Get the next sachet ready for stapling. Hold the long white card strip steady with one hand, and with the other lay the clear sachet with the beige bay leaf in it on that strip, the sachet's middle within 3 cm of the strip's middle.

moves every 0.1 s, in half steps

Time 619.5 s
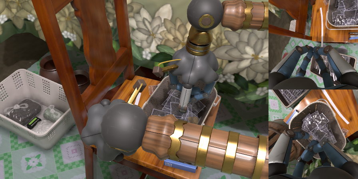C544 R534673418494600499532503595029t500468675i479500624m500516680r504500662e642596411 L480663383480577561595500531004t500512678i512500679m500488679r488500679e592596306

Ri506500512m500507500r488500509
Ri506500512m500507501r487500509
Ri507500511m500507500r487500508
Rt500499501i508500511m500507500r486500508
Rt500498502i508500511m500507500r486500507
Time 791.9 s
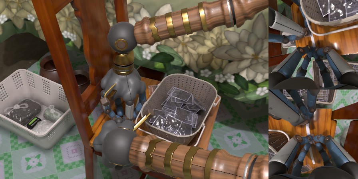C544 R488699427496600491465507594022t500486680i514502680m500527679r473500679e586586425 L484701404491577564600507505000t500508677i511501680m502491680r491498676e573604310

R499478503501500506500
R501472502504500507500
R504470500503498505500
R506470499504496502500
R509470499504492500500
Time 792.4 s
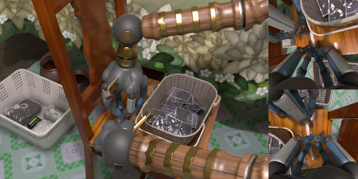C544 R489692427491599493464503593022t500486680i514502680m500527679r473500679e594592424 L484701404491577564600508505000t500508677i511501680m502491680r491498676e573604310

R509470499503488501500
R509470499504482502500
R509472499505474501500
R509476499505470501500
R510480501505470501500
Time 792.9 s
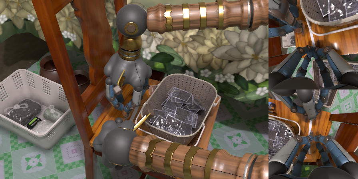C544 R491684427491599496446498584022t500486680i514502680m500527679r473500679e600594425 L484701404491577564600507505000t500508677i511501680m502491680r491498676e573604310

R509486504505470501500
R509488504505468501500
R507490505507468500500e504500511
R507492505507468500500
R506492503506468499500
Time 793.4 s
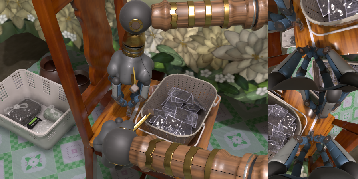C544 R493681429490600499423493563022t500486680i513502680m500527679r473500679e603596426 L484701404491577564600507505000t500508677i511501680m502491680r491498676e573604310

R506496503506470499500
R505496504504470500500
R506498506504468500500
R505500504505468497500
R505500504505468497500
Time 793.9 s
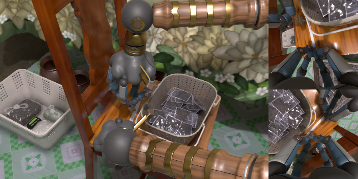C544 R494681430492600501407492537022t500486680i513502680m500527679r473500679e603596427 L484701404491577564600508505000t500508677i511501680m502491680r491498676e573604310

R503500505503470498500
R502502503502470496500
R502502503504468495500
R500502504504468495500
R500504504503470494500
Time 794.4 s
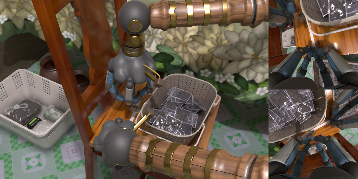C544 R494681431495600503400494507022t500486680i513502679m500527679r473500679e601594429 L484701404491577563600508505000t500508677i511501680m502491680r491498676e573604310

R500508504504470491500
R501512502504470491500
R499514503501470490500
R499522503500472488500
R498524504498478489500
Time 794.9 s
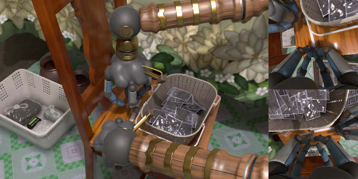C544 R494686432503600505403504478023t500486680i513502679m500527679r473500679e593590431 L484701404491577563600508505000t500508677i511501680m502491680r491498676e573604310

R498522501498486492500
R501516502499492494500
R503508501
hold
hold
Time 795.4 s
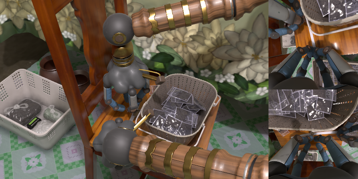C544 R494690432508600504405509471023t500486680i513502679m500527679r473500679e587586431 L484701404491577563600507505000t500508677i511501680m502491680r491498676e573605310

hold
hold
hold
hold
hold
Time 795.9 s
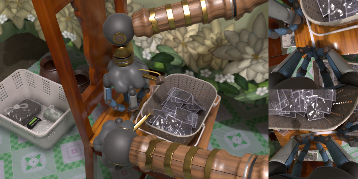C544 R494690432508600504405509471023t500486680i513502679m500527679r473500679e587586431 L484701404491577564600507505000t500508677i511501680m502491680r491498676e573604310

hold
hold
hold
R502502508503502498500
R506506515510504497500
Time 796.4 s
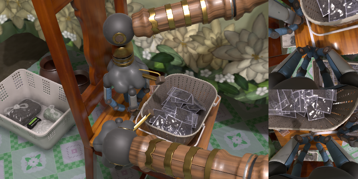C544 R494690433509599505405510472023t500485680i513502679m500527679r473500679e587586431 L484701404491577564600508505000t500508677i511501680m502491680r491498676e573604310

R506510515511504496500
R508514514509504495500
R504512511507502496500
R502508503
R500504496503500501500
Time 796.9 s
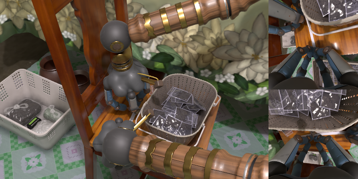C544 R495694436512598512404515475023t500485680i513502679m500527679r473500679e582583429 L484701404491577563600507505000t500508677i511501680m502491680r491498676e573604310

R498500489
R496498486500498500500
R493498483500496500500
R493498483498496501500
R494498485496496500500
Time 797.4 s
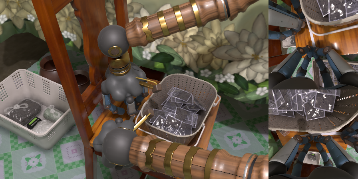C544 R493694433512598513405515473023t500485680i513502679m500527679r473500679e580581427 L484701404491577564600507505000t500508677i511501680m502491680r491498676e573604310

R495498484492494502500
R494498485492492502500
R498500489495494503500
R500498496
hold
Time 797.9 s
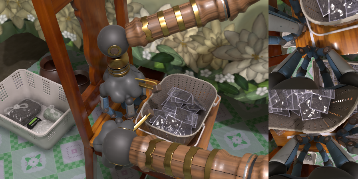C544 R492694429510599509406512468023t500485680i513502679m500527679r473500679e580582427 L484701404491577564600507505000t500508677i511501680m502491680r491498676e573605310

hold
hold
hold
R496496493491500505500
R490494487483498510500
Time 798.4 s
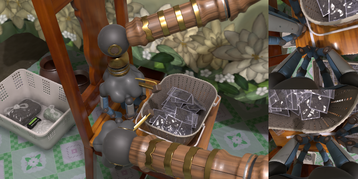C544 R491694428508600506406510467023t500485680i513502679m500527679r473500679e581582427 L484701404491577564600507505000t500508677i511501680m502491680r491498676e573604310

R490496483479494512500
R490498478478492513500
R489498477479494512500
R491500480483496510500
R496504486486498508500
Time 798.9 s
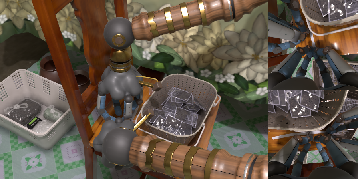C544 R487694422498599487408493462022t500486680i513502679m500527679r473500679e586585429 L484701404491577564600508505000t500508677i511501680m502491680r491498676e573604310

R499508491490500503500
R501510497495500503500
R501508502
R506506506
R506502510500500500500
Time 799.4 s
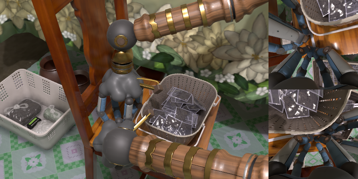C544 R487696422496598483408489462022t500486680i513502679m500527679r473500679e586585430 L484701404491577564600507505000t500508677i511501680m502491680r491498676e573604310

R511500515500502500500
R509498516500504500500
R509498516499504498500
R510498517499504498500
R510498517500504500500
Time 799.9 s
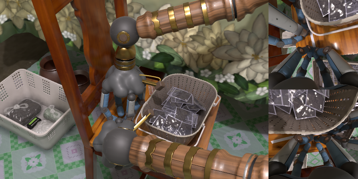C544 R489697426496598482407490465022t500486680i513502679m500527679r473500679e588586431 L484701404491577564600507505000t500508677i511501680m502491680r491498676e573604310

R508500514500504500500
R506500506
hold
hold
hold
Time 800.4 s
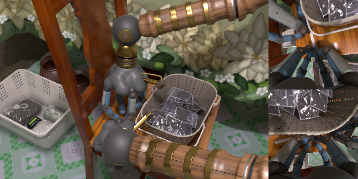C544 R490697428496598482406490467022t500486680i513502680m500527679r473500679e589587432 L484701404491577564600508505000t500508677i511501680m502491680r491498676e573604310

R499494494503498501500
R496490486503496501500
R493490476499494503500
R489492474498492504500
R490498476497494502500
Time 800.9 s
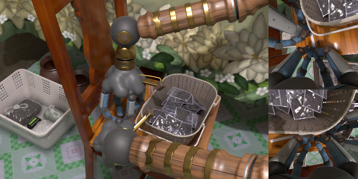C544 R488695423495598482408489462022t500486680i513502679m500527679r473500679e589587431 L484701404491577564600508505000t500508677i511501680m502491680r491498676e573604310

R491502480497496502500
R496508489
R498512497
R501512502498500501500
R505508504
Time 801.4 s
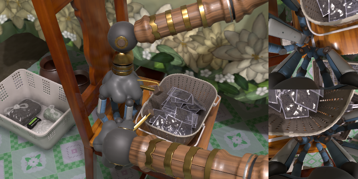C544 R487698421495598480409487461022t500486680i513502679m500527679r473500679e585585429 L484701404491577564600507505000t500508677i511501680m502491680r491498676e573604310

R508504509
R510502513500504500500
R509500516500506500500
R510500517500504500500
R510498517500504500500
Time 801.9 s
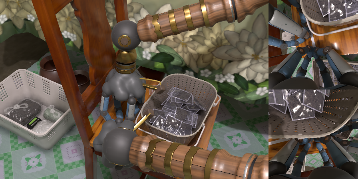C544 R488699424494598480408487464022t500486680i513502680m500527679r473500679e587586431 L484701404491577564600508505000t500508677i511501680m502491680r491498676e573604310

R509498516499504498500
R509498516499504498500
R510498517500504500500
R511498515
R508498514
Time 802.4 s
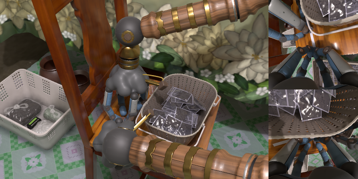C544 R491699428494598480406487467023t500486680i513502680m500527679r473500679e590588432 L484701404491577564600508505000t500508677i511501680m502491680r491498676e573604310

R505498509
hold
hold
hold
hold
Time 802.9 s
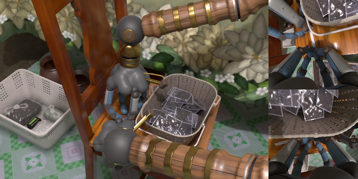C544 R491699430494598480406487467022t500486680i513502680m500527679r473500679e591588433 L484701404491577564600508505000t500508677i511501680m502491680r491498676e573604310

hold
hold
hold
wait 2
Rt500498499i505498500
Rt500492499
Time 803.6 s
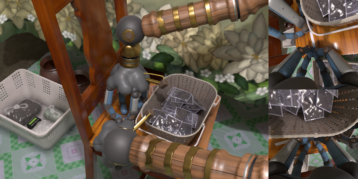C544 R491699430494598480406487467023t500486680i513502679m500527679r473500679e591588433 L484701404491577563600508505000t500508677i511501680m502491680r491498676e573604310

Ri504498499
Ri501499500
hold
hold
hold
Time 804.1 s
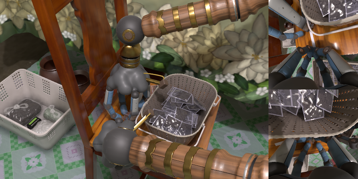C544 R491699430494598480406487467030t500478679i517500679m500527679r473500679e591588433 L484701404491577563600508505000t500508677i511501680m502491680r491498676e573604310

hold
hold
hold
R501494502
R501488502
R500480500
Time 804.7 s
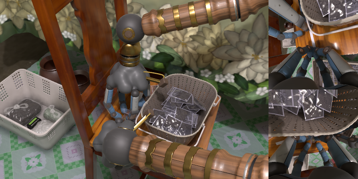C544 R491697430494598480406488467030t500478679i517500679m500527679r473500679e591588433 L484701404491577563600507505000t500508677i511501680m502491680r491498676e573604310

R501472502501502502500
R504464502503502501500
R505458504504500500500e517508509
R504450507505500501500e519508509
R506448506505500501500
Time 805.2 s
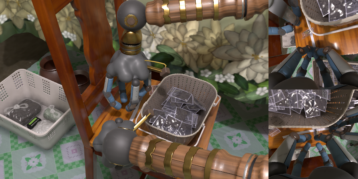C544 R492686431492598484406487467030t500478679i517500679m500527679r473500679e598592434 L484701404491577564600507505000t500508677i511501680m502491680r491498676e573604310

R506450503505500501500
R505458504505500501500
R504476502
hold
hold
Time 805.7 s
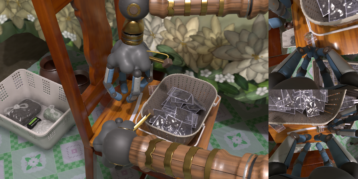C544 R492679432492599487406488467030t500478679i517500679m500527679r473500679e601594434 L484701404491577564600508505000t500508677i511501680m502491680r491498676e573604310

hold
hold
hold
hold
hold
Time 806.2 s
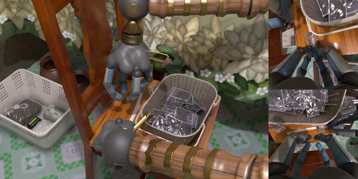C544 R492679432492599487406488467030t500478679i517500679m500527679r473500679e601593434 L484701404491577563600508505000t500508677i511501680m502491680r491498676e573604310

hold
hold
hold
hold
hold
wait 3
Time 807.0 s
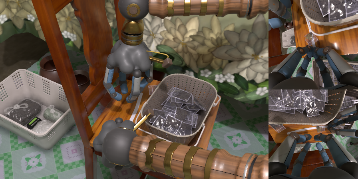C544 R492679432492599487406488467030t500478679i517500679m500527679r473500679e601593434 L484701404491577563600508505000t500508677i511501680m502491680r491498676e573604310

R496514493505500497500
R492530486510498494500
R488540479514496492500
R487544478514496492500
R487544478513496490500
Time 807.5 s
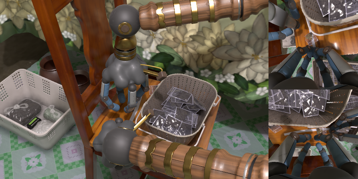C544 R490688428498600496407496464030t500478679i517500679m500527679r473500679e592589431 L484701404491577563600508505000t500508677i511501680m502491680r491498676e573604310

R489542481511496491500
R492536486509498495500
R497530490508500498500
R499524494
R501518497503500501500
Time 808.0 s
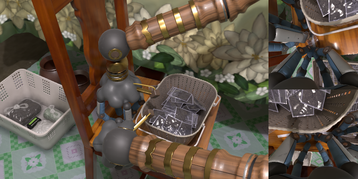C544 R488698425503600504407504463030t500478679i517500679m500527679r473500679e579580425 L484701404491577563600507505000t500508677i511501680m502491680r491498676e573604310

R504514500
R503508501
R502504503
R502502503
R507500508
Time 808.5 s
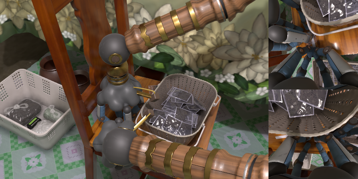C544 R488701426503600504407505463030t500478679i517500679m500527679r473500679e576578424 L484701404491577564600508505000t500508677i511501680m502491680r491498676e573604310

R509498511
R510500513500502500500
R508500514
R509498516500504500500
R509498516
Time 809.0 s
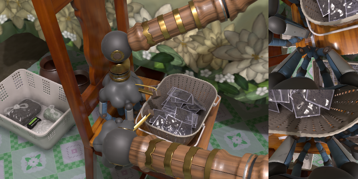C544 R489701429503600504407505465030t500478679i517500679m500527679r473500679e579580426 L484701404491577564600507505000t500508677i511501680m502491680r491498676e573604310

R510500513501504502500
R509500511501506502500
R508500509
R505500509
hold
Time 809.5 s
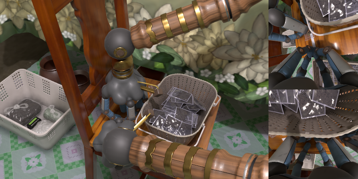C544 R491701432503600504405504468030t500478679i516500679m500527679r473500679e581582428 L484701404491577564600508505000t500508677i511501680m502491680r491498676e573604310

hold
hold
hold
hold
hold
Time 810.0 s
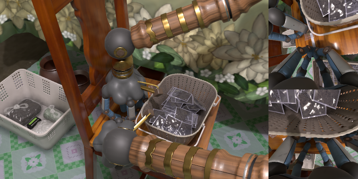C544 R491701432503600504405504468030t500478679i516500678m500527679r473500679e581582428 L484701404491577564600508505000t500508677i511501680m502491680r491498676e573604310

R503498501
hold
hold
hold
hold
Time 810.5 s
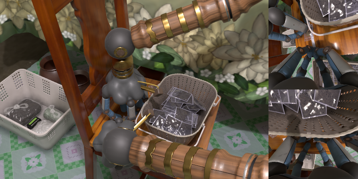C544 R491701432503600504405504468030t500478679i516499678m500527679r473500679e582582428 L484701404491577564600507505000t500508677i511501680m502491680r491498676e573604310

R502496499
R503492501
R504486502
R504482502498498501500
R504476502496498500500
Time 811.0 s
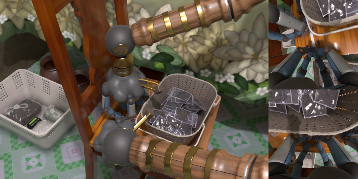C544 R491698432503600504406504467030t500478679i517500679m500527679r473500679e584584429 L484701404491577564600507505000t500508677i511501680m502491680r491498676e573604310

R502470503495500503500
R505460504493500504500
R510452506493500504500
R510444508491500508500
R512440512490500511500
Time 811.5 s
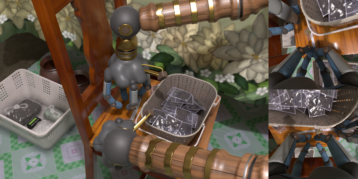C544 R492687434498600497406497467030t500478679i517500679m500527679r473500679e595590433 L484701404491577564600507505000t500508677i511501680m502491680r491498676e573604310

R514440513493500511500
R516444512494500510500
R515456510498500508500
R514468508499502505500
R509482504
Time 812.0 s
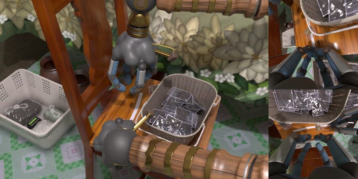C544 R496673436489599493406487468030t500478679i517500679m500527679r473500679e607596433 L484701404491577564600508505000t500508677i511501680m502491680r491498676e573604310

hold
hold
hold
hold
hold
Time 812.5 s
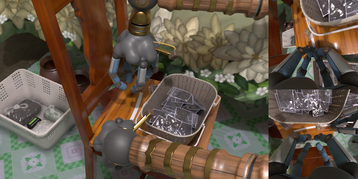C544 R496673437489599492406487468030t500478679i517500679m500527679r473500679e607597433 L484701404491577563600508505000t500508677i511501680m502491680r491498676e573604310

hold
hold
hold
R509480499499500503500t500498500i506500500m500497500r503500500 L503492501
R518458499t500492500i513500500m500503500r497500500 L502480499
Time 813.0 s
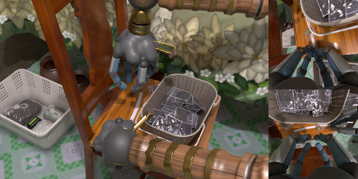C544 R496671437488599492406486468030t500477679i518500679m500527679r473500679e609597432 L485701404491577563600507505000t500508677i511501680m502491680r491498676e573604310

R531442498500500504500t500487500i518500500m500509500r491500500 L500466500
R545436497500500504500t500484500i519500500m500514500r485500500 L500458500
R560440500500500504500t500484500i519500500m500517500r483500500 L503460501
R566452501503500505500t500485500i517501500m500517500r483500500 L500466500t500479486i463500473m498535473r529502479
R544474500 L500478500t500485490i471500480m497527480r521502485
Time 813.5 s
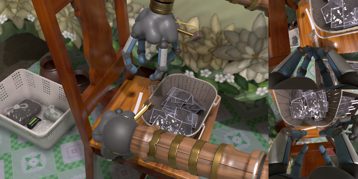C544 R509655437483598493407482468072t500454679i545500679m500545679r455500679e623603426 L485691404491577563600507505000t500509677i511501680m502491680r491498677e577605309

R516492500500500500500i506500500m500506500 Lt500491494i480500487m497518488r513503492
L500500500t500497497i489501493m497509494r504503497
Lt500500499i493501496m498505497r500503499
Li493501496
Li493500496m499505497r501502499
